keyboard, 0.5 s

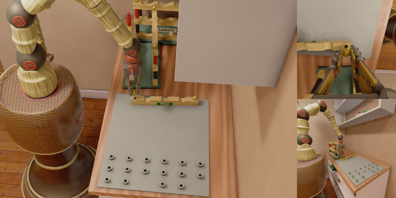R -77 1385 1256, 0 100 0, -100 0 -1, 20. Base. Camera 1484, 0 76 65, 100 1 0

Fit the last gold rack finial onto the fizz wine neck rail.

> d1 f10 s6 x20
